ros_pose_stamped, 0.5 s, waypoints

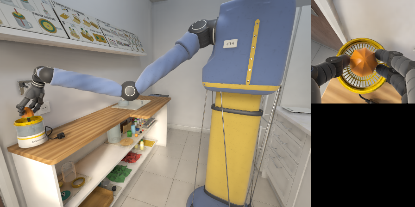R 774 -1051 1064, 29 -44 -85, -83 -55 0, 46, tips 0 -35 176, 15 31 178, -15 35 178. Base. Camera 1051 50 1328, -81 -52 -26, -54 84 0
pose: {position: {x: 0.7735, y: -1.0509, z: 1.0639}, orientation: {x: 0.847, y: -0.456, z: 0.240, w: 0.129}}
gripper: {position: 0.0456}
thumb: {thumb_x: 0.0000, thumb_y: -0.0351, thumb_z: 0.1762}
index: {index_x: 0.0152, index_y: 0.0305, index_z: 0.1780}
middle: {middle_x: -0.0152, middle_y: 0.0355, middle_z: 0.1782}
base: {forward: 0.0000, left: 0.0000, turn_left: 0.000}

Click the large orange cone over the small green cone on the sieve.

pose: {position: {x: 0.7733, y: -1.0510, z: 1.0501}, orientation: {x: 0.848, y: -0.455, z: 0.238, w: 0.132}}
gripper: {position: 0.0303}
thumb: {thumb_x: 0.0000, thumb_y: -0.0231, thumb_z: 0.1732}
index: {index_x: 0.0152, index_y: 0.0206, index_z: 0.1750}
middle: {middle_x: -0.0152, middle_y: 0.0246, middle_z: 0.1760}
base: {forward: 0.0001, left: 0.0000, turn_left: 0.000}
